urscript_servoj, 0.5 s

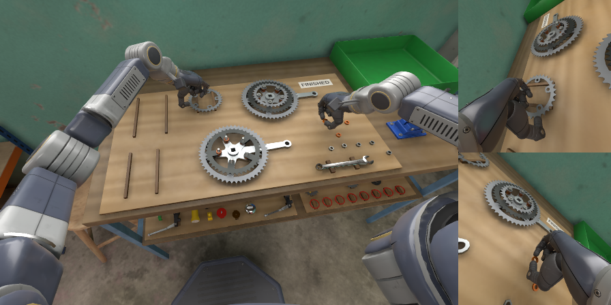R joints 79 89 -102 96 75 -43 21, 507 -378 41, 0 0 -100, 100 6 0, 4, tips 18 32 107, 18 59 108, 7 44 67, -10 41 60, -22 41 54. L joints 8 71 -57 41 72 -63 -34, 671 23 31, 0 0 -100, -57 82 0, 29, tips 16 -16 107, 16 -77 107, 6 -44 74, -9 -40 66, -21 -39 59. Torso joints 512. Base. Camera 104 -12 541, 55 -8 -83, -15 -99 0
servoj([1.3754, 1.5532, -1.7833, 1.6824, 1.3046, -0.7436, 0.3650]) # right
rq_move(245) # right
set_thumb([0.018, 0.032, 0.107]) # right
set_index([0.018, 0.059, 0.108]) # right
set_middle([0.007, 0.044, 0.067]) # right
set_ring([-0.010, 0.041, 0.060]) # right
set_little([-0.022, 0.041, 0.054]) # right
servoj([0.1462, 1.2311, -0.9969, 0.7176, 1.2607, -1.1027, -0.5882]) # left
rq_move(178) # left
set_thumb([0.016, -0.016, 0.107]) # left
set_index([0.016, -0.077, 0.107]) # left
set_middle([0.006, -0.044, 0.074]) # left
set_ring([-0.009, -0.040, 0.066]) # left
set_little([-0.021, -0.039, 0.059]) # left
set_torso([0.512])
set_base([0.000, 0.000, 0.0000])

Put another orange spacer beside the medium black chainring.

servoj([1.3323, 1.6066, -1.7394, 1.8842, 1.3819, -0.7692, 0.2736]) # right
rq_move(255) # right
set_thumb([0.018, 0.035, 0.105]) # right
set_index([0.019, 0.055, 0.106]) # right
set_ring([-0.010, 0.041, 0.059]) # right
set_little([-0.021, 0.041, 0.054]) # right
servoj([0.1465, 1.2306, -1.0044, 0.7148, 1.2668, -1.0969, -0.5898]) # left
rq_move(179) # left
set_thumb([0.015, -0.017, 0.107]) # left
set_index([0.016, -0.077, 0.108]) # left
set_middle([0.006, -0.044, 0.073]) # left
set_ring([-0.010, -0.040, 0.065]) # left
set_little([-0.022, -0.040, 0.059]) # left
set_torso([0.514])
set_base([0.000, 0.000, 0.0001])
